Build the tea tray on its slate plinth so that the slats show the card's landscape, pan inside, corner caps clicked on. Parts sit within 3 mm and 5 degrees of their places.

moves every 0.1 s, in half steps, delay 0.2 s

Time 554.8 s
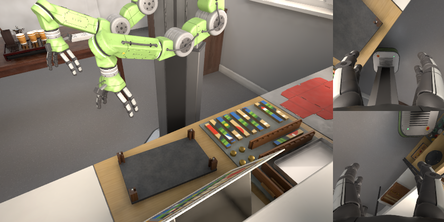C537 R377614486500600500591500459126t518426647i518574647m482574647r482426647e439578523 L447627425500600500409500541126t518574647i518426647m482426647r482574647e509579468

R502520500e500522500 L502520502e500522500
hold
R504498501
hold
hold
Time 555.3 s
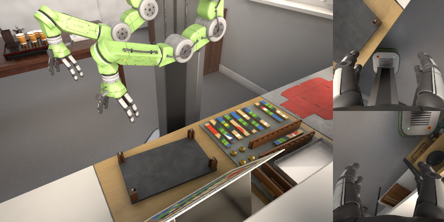C537 R377620486500600500591500459126t518426647i518574647m482574647r482426647e439584523 L447633425500600500409500541126t518574647i518426647m482426647r482574647e509586468

L502500500
L520502496500494500500t500494500i500506500m500506500r500494500
L551504491500482500500t500489500i500511500m500511500r500489500
L579506488500472500500t500489500i500512500m500512500r500488500
L597510485500466500500t500491500i500511500m500511500r500489500
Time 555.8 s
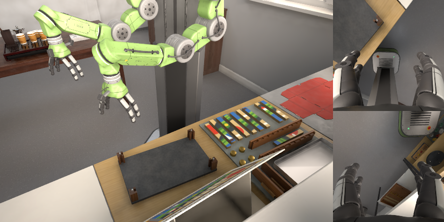C537 R377620486500600500591500459126t518426647i518574647m482574647r482426647e439584523 L448633425500600500408500539126t518572647i518428647m482428647r482572647e510586468

L606514481500462500500t500494500i500504500m500504500r500496500
L608516481500460500500t500495500i500504500m500504500r500496500
L606516481500460498500t500502501i500506501m500506501r500494501
L606516481500460498500t500492501i500523500m500523500r500477500
L606516481502460498500t500499500i500501500m500501500r500499500
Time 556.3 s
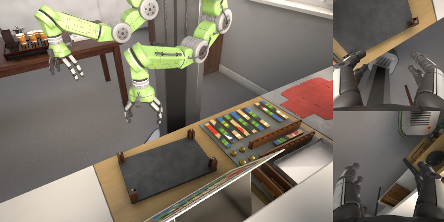C537 R377620486500600500591500459126t518426647i518574647m482574647r482426647e439584523 L476636420499600500400499505099t518557647i518442647m482442647r482558647e525591475

L606516481502462498500t500492500i500507500m500507500r500493500
L606514481500462498500t500502499i500489499m500489499r500511499
L607514483500460498500
L609516483499460496500
L608516481499460496500
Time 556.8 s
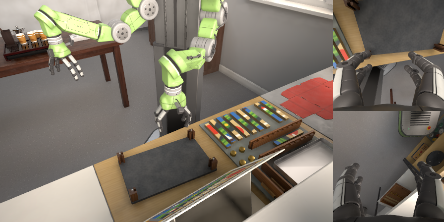C537 R377620486500600500591500459126t518426647i518574647m482574647r482426647e439584523 L504640414499600500405499469088t518554647i518449647m482449647r482551647e535593482

L606516481500460498500
L606516481500462498500
L608514481500462498500
L608514481500460498500
L608514481500460498500
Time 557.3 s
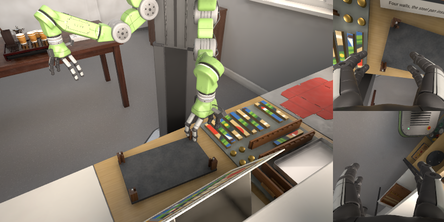C537 R377620486500600500591500459126t518426647i518574647m482574647r482426647e439584523 L532645409499600500422499437095t518556647i518444647m482444647r482556647e538595485

L606516481500460498500
L606514481500460498500
L608514481500462498500
L608514479500462498500
L606514479500460498500
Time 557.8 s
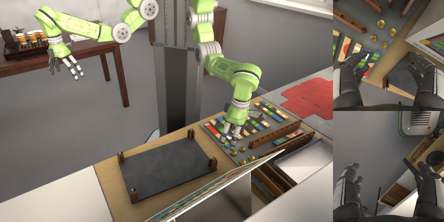C537 R377620486500600500591500459126t518426647i518574647m482574647r482426647e439584523 L557648404499600500447499415095t518556647i518444647m482444647r482556647e540597478

L608514481499460496500
L608514481499460496500
L606514481500460498500
L606512481500462498500
L606512481500462498500
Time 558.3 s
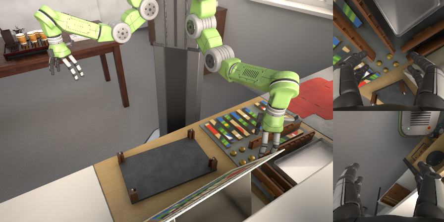C537 R377620486500600500591500459126t518426647i518574647m482574647r482426647e439584523 L589653398499600500485500401095t518556647i518444647m482444647r482556647e550597466

L608512481500460498500
L608512481498460498500
L606512481497460496500
L602512482499462496500
L595512483500466498500
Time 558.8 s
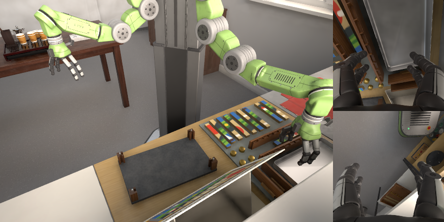C537 R378620486500600500591500459126t518426647i518574647m482574647r482426647e439584523 L617657392499600501521501402095t518556647i518444647m482444647r482556647e567593452

R498500502 L573516487498474498500
L543524492497484496500
L520520498497492496500
L506508499
hold
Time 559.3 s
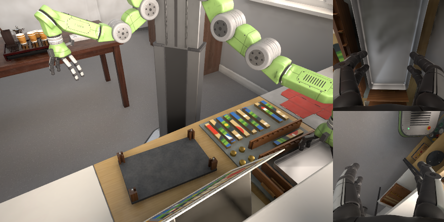C537 R378620486500600500591500459126t518426647i518574647m482574647r482426647e439584523 L636663389499600501544501410096t518556647i518444647m482444647r482556647e583583442

hold
hold
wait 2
L498496502
hold
hold
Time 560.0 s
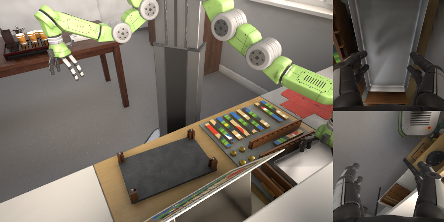C537 R378620486500600500591500459126t518426647i518574647m482574647r482426647e439584523 L636664388500600500544500410096t518556647i518444647m482444647r482556647e583582442

hold
L499510504500498500500
L499520506
L499522506
L499520504
L498520502
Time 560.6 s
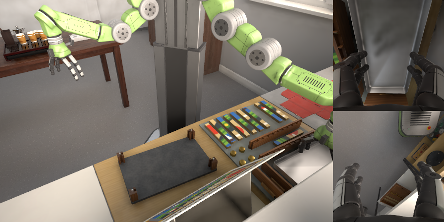C537 R378620486500600500591500459126t518426647i518574647m482574647r482426647e439584523 L636666389500600500545500411096t518556647i518444647m482444647r482556647e584583442

L498518502t500502500i500498500m500498500r500502500
L500508502t500508500i500493500m500493500r500507500
Lt500510500i500490500m500490500r500510500
hold
Li500494500m500494500
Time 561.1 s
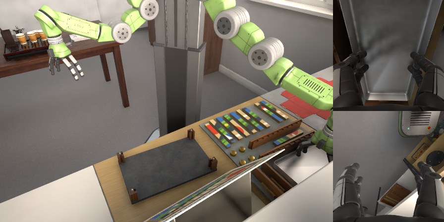C537 R378620486500600500591500459126t518426647i518574647m482574647r482426647e439584523 L636671389500600500545500411101t518559647i518442647m482442647r482558647e585582441

Lt500505499i500493499m500494499r500507499
Lm500493498r500508498
Li500492498m500492498r500509498
Lt500506498i500491497m500491497r500509497
Lt500507498i500490497m500490497r500510497
Lr500511497
Lt500508497i500489496m500489496r500512496
Lt500509497i500488496m500488496r500513496
L498494502t500510497i500487495m500487495r500514495
L498470502t500511497i500486495m500486495
L500442502i500485495m500485495r500515495
L495424505t500512497i500483495m500483495r500516495
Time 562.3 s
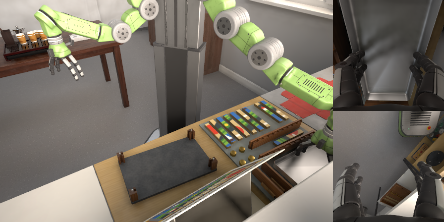C537 R378620486500600500591500459126t518426647i518574647m482574647r482426647e439584523 L636671389500600500545500411109t518563647i518438648m482439648r482562648e585582441

L484426511i500482494m500482495r500516494
L456448526i500481493m500481494r500517494
L428472543i500481493m500481493r500518493
L410488555502502502500t500513496i500480493m500480493r500519493
L405492558i500479492m500480492
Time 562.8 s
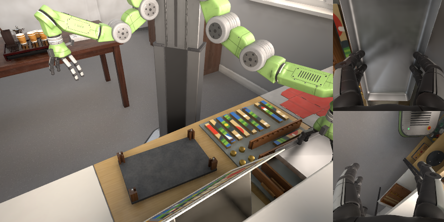C537 R378620486500600500591500459126t518426647i518574647m482574647r482426647e439584523 L632656391501600499545499411109t518563647i518438648m482438648r482562648e578587447

L403496558m500479492r500521492
L403498558500502502500t500514496i500478492m500478492
L405498558t500514495i500477491m500478491r500522491
L404496556t500515495m500477491r500523491
L401496550i500476490m500477490r500524490
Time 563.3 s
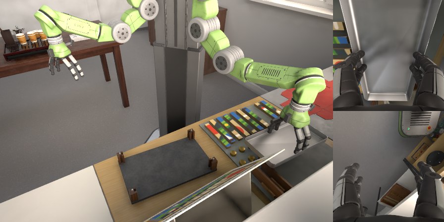C537 R377620486500600500591500459126t518426647i518574647m482574647r482426647e439584523 L607654406501600499544499410109t518563648i518438648m482438648r482562648e557598465

L398498543502502502500i500475490m500476490r500525490
L394498533t500516495m500475490r500526490
L392498519i500474489m500474490r500527490
L391498503500502502500t500516494m500474489r500528489
L391498491t500517494i500473488m500473489r500529488
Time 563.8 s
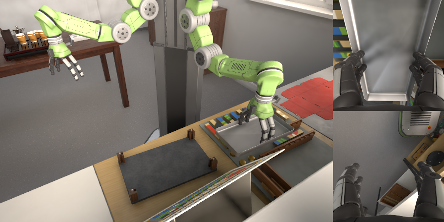C537 R377620486500600500591500459126t518426647i518574647m482574647r482426647e439584523 L580654418501600500543499410110t518563647i518437648m482437648r482562648e540602484

L395496478m500473488
L395496468501502504500i500472487m500472488r500530487
L396496464i500471487m500472487r500531486
L396496462i500470487m500471487r500532486
L396496462498502502500r500533485
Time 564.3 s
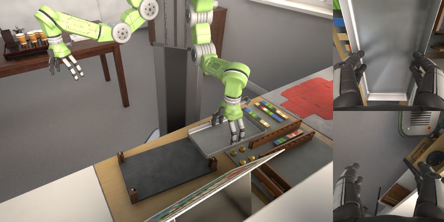C537 R377620486500600500591500459126t518426647i518574647m482574647r482426647e439584523 L552653415501600500542500409109t518563647i518437647m482437648r482562648e538603489

L396496464t500518494i500469486m500470486
L396496464i500469486m500469486r500534484
L396496464500502502500i500468486r500535484
L396494464i500468485m500468485r500536483
L398494463498502502500i500467485
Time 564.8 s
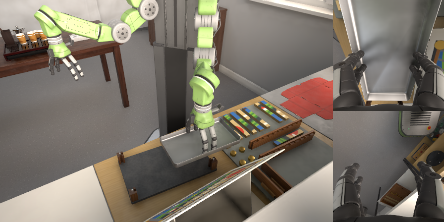C537 R377620486500600500591500459126t518426647i518574647m482574647r482426647e439584523 L524653405501600500541500409110t518563647i518437647m482437648r482562648e536604479

L404496464i500467484m500467485r500537482
L413498469i500466484m500467484r500538481
L437506479m500466484
L463514488t500519493i500465483r500539480
L485512497m500466483r500540479
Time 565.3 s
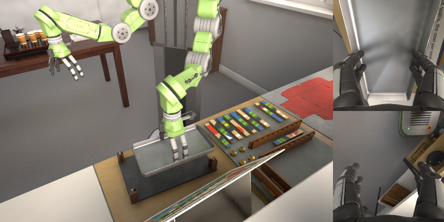C537 R377620486500600500591500459126t518426647i518574647m482574647r482426647e439584523 L498653395501600501540500408110t518562647i518437648m482436648r482562648e528602465

Li500465482r500541478
Li500464482m500465482r500542478
hold
L500500500
L500516500i500463481m500464481r500543477
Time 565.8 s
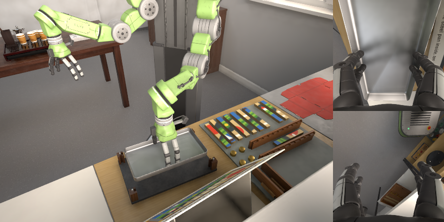C537 R377620486500600500591500459126t518426647i518574647m482574647r482426647e439584523 L493655393500600500540500408110t518562647i518436648m482436648r482561648e526603463

L500534500500502500500
L500544502m500463481r500544477
L500542502i500462480
L500532502
L500524502m500462480r500544476
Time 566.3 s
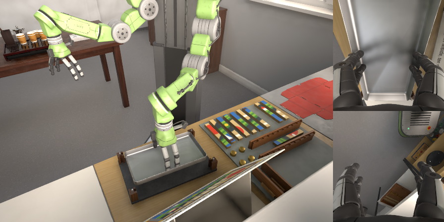C537 R377620486500600500591500459126t518426647i518574647m482574647r482426647e439584523 L493662393500600500539500408110t518562647i518436648m482436647r482561648e526604463

L502518502i500462479
L502512502i500461479
L502506502m500462479
Lm500461479
Li500460478
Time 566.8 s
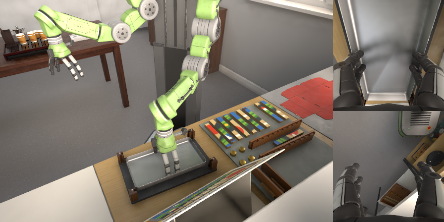C537 R377620486500600500591500459126t518426647i518574647m482574647r482426647e439584523 L493669393500600500539500408110t518562647i518436647m482436647r482561649e526606463

Lt500507498i500480491m500480491r500524490
Lt500499499i500500498m500501498r500503497
Lt500497500i500507499m500507499r500502498
L500498502t500497500i500504500m500504500r500500499
Lt500497500i500506500m500506500r500497499
Lt500498500
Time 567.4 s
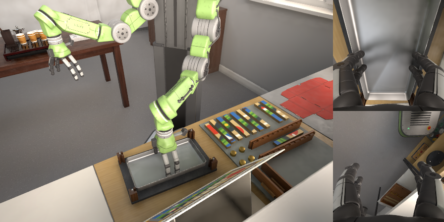C537 R377620486500600500591500459126t518426647i518574647m482574647r482426647e439584523 L493669393500600500539500408104t518560647i518439646m482439646r482561647e526606463

Lt500498500i500503500m500503500r500496500
Lt500491501i500517501m500517501r500484501
Lt500501500i500501500m500501500r500499500
Lt500502500m500497500
hold
Li500496500
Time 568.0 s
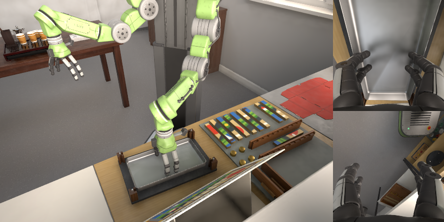C537 R377620486500600500591500459126t518426647i518574647m482574647r482426647e439584523 L493669393500600500539500408085t518552647i518452647m482452647r482549647e526606463

hold
L502496502
L502476502
L502456502t500495500i500503500m500503500r500497500
L502446502t500490500i500508500m500508500r500491500
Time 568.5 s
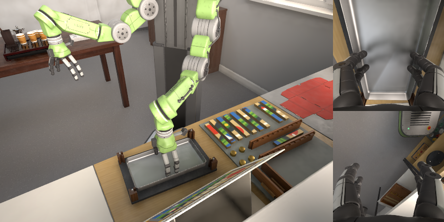C537 R377620486500600500591500459126t518426647i518574647m482574647r482426647e439584523 L493669393500600500539500408097t518556647i518444647m482444647r482556646e526606463

L509444503500498500500t500487500i500512500m500512500r500488500
L523452502500490500500t500491500i500512500m500512500r500488500
L541464503502484500500i500512500m500512500r500488500
L560478504502476500500t500498500i500512500m500512500r500488500
L574488505500470500500t500496500i500512500m500512500r500488500
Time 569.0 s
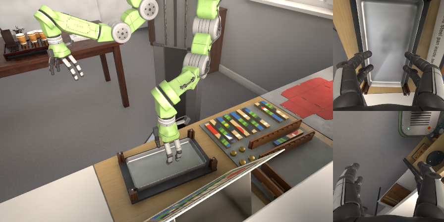C537 R377620486500600500591500459126t518426647i518574647m482574647r482426647e439584523 L496655393500600499543500410071t518543647i518456647m482457647r482543646e527604464

L582496506500468498500t500494500i500512500m500512500r500488500
L587500507502466498500t500489500i500512500m500512500r500488500
L587502507502466500500t500488500i500512500m500512500r500488500
L586502505500466500500t500488500i500512500m500511500r500489500
L586502505500466498500t500487500i500506500m500505500r500495500
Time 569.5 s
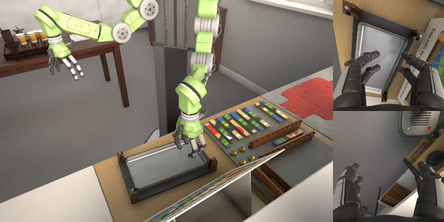C537 R377620486500600500591500459126t518426647i518574647m482574647r482426647e439584523 L517653395500600500567500426044t518534647i518474647m482474647r482525647e533604468

L587502507500466498500t500493500i500502500r500499500
L587500507500464498500t500492497i500513496m500513496r500488496
L587500507500464498500t500497500i500502500m500503500r500498500
L586502505500466498500t500494499i500507498m500507498r500494498
L586502503502466500500t500486495i500516493m500515493r500485493
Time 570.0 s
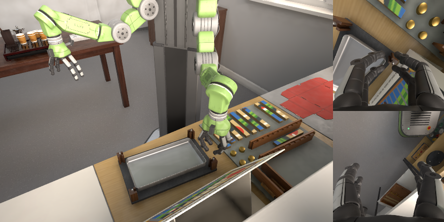C537 R377620486500600500591500459126t518426647i518574647m482574647r482426647e439584523 L540654396499600500587500451015t518518646i518487645m482487645r482513645e538605472

L586500501502464500500t500501500i500498501m500498501r500502501
L585502499500464498500t500504502i500492503m500492503r500507503
L586500491500464498500
L582500483500462498500
L578500470500462498500
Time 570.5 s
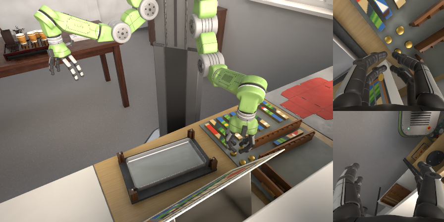C537 R377620486500600500591500459126t518426647i518574647m482574647r482426647e439584523 L563655395499600500598501482012t518515646i518487646m482487646r482513646e543605469

L572502459500462498500
L566500450500462498500
L559500443500464498500
L550500438498466498500
L544500439498468498500
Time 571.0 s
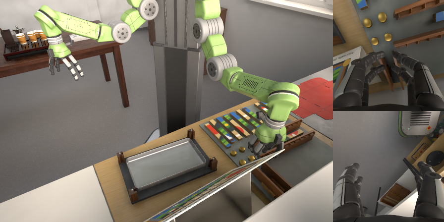C537 R377620486500600500591500459126t518426647i518574647m482574647r482426647e439584523 L583655385500600501598500518016t518516647i518484647m482484647r482516646e551602456

L537502447498472498500
L531506456498478498500
L519514470498486500500
L509518482498492500500
L503514493498496498500
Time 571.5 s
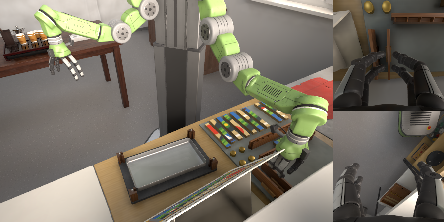C537 R378620486500600500591500459126t518426647i518574647m482574647r482426647e439584523 L594657370500600501591500542016t518516647i518484647m482484647r482516646e560594441

hold
hold
hold
hold
hold
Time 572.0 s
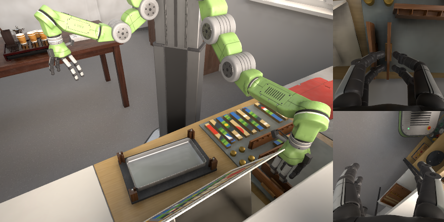C537 R378620486500600500591500459126t518426647i518574647m482574647r482426647e439584523 L594660369500600500590500545016t518516647i518484647m482484647r482516646e561593438

L498512502
L499524504
L499528504
L498522502
L498512502
hold
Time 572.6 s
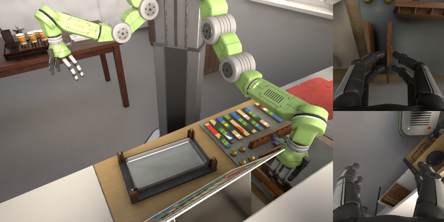C537 R378620486500600500591500459126t518426647i518574647m482574647r482426647e439584523 L594664369500600500590500544016t518516647i518484647m482484647r482516646e561594438

L500498502
Lt500497500i500503500m500503500r500498500
Lt500495500i500505500m500505500r500496500
Lt500495500i500505500m500505500r500496500
Lt500495500i500505500m500505500r500495500
Lt500495500i500506500m500505500r500495500
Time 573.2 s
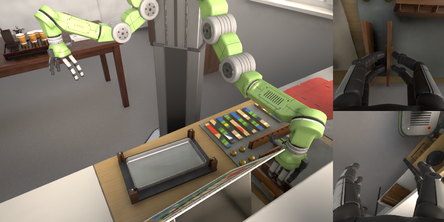C537 R378620486500600500591500459126t518426647i518574647m482574647r482426647e439584523 L594666369500600500590500544011t518514647i518486647m482486647r482514646e561594438

Lt500499500i500501500m500501500r500495500
Lt500496498i500507497m500506497r500495498
Lt500489494i500516492m500516492r500486493
Lt500483491i500524487m500524487r500478488
Lt500483491i500525486m500525487r500477487
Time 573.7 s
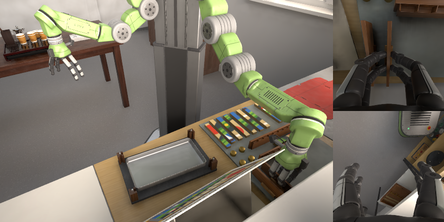C537 R377620486500600500591500459126t518426647i518574647m482574647r482426647e439584523 L594666369500600500590500544004t518510647i518490647m482490647r482510647e561594438

hold
Lm500524488r500478488
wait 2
L498468502
L497440505
L485434521
L471444544
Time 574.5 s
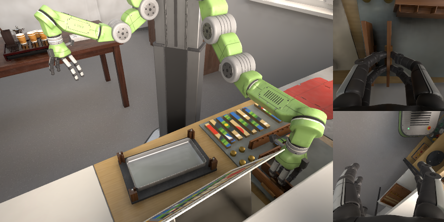C537 R378620486500600500591500459126t518426647i518574647m482574647r482426647e439584523 L594664369500600500590500544002t518509646i518491646m482491646r482509646e561594438

L455462569
L440480586502502502500
L429490590502504502500
L421492583
L414492574502502502500
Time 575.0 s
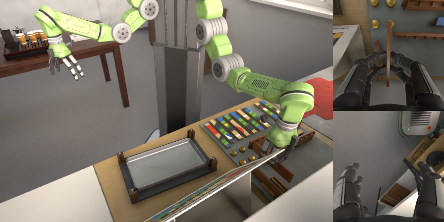C537 R378620486500600500591500459126t518426647i518574647m482574647r482426647e439584523 L586651382500600499590500544002t518509646i518491646m482491646r482509646e554600452

L406492564502504502500
L397492551
L392494542502502502500
L390492534502502502500
L392492532502504502500
